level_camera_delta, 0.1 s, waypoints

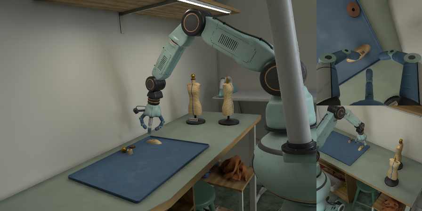R -71 358 1207, -19 97 14, 11 -12 99, 49, tips 0 -33 133, 28 16 133, -28 16 133. Base. Camera 419, -2 19 98, 100 9 0

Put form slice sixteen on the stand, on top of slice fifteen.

R500500500499501501499t500500500i500500500m500500500 B495500500
